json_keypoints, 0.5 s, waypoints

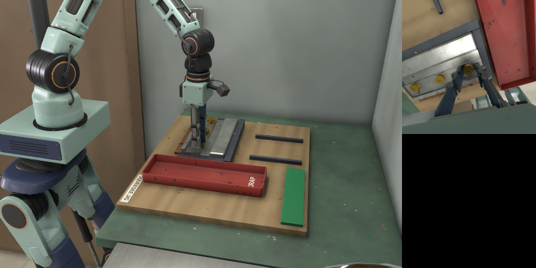R 411 101 76, 0 1 -100, -6 -100 -1, 33. Base. Camera 715 -981 644, -24 86 -44, 96 26 0
{"arm": {"points": [410.8, 99.7, 195.6, 412.7, 127.2, 75.8, 409.4, 73.9, 75.4]}, "base": [0.0, 0.0, 0.000]}

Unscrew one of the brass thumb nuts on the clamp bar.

{"arm": {"points": [410.7, 100.4, 195.3, 412.3, 118.4, 75.4, 410.1, 83.0, 75.3]}, "base": [-0.2, -0.1, 0.000]}
